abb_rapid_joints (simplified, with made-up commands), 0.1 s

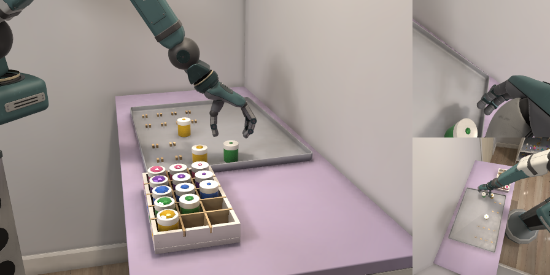R joints 59 41 107 -5 0, 371 -491 86, 0 1 -100, 51 -86 -1, 62, tips 15 8 125, 21 85 125, 4 85 125. Torso joints 659. Base. Camera -596 -1022 504, 79 49 -37, 52 -85 -2
MoveAbsJ [59.2,40.5,107.4,-4.7,0.1], v10, fine, tool0;
g_MoveTo 62.1;
Set_thumb [15.3,8.1,124.6];
Set_index [21.4,84.9,125.3];
Set_middle [4.0,85.5,125.0];
Set_torso [659.0];
Set_base [0.0,0.0,0.0];

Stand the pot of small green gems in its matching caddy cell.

MoveAbsJ [59.3,40.5,107.7,-5.2,0.2], v20, fine, tool0;
g_MoveTo 62.3;
Set_thumb [15.4,8.2,124.6];
Set_index [21.4,85.6,125.2];
Set_base [-0.1,-0.1,0.0];
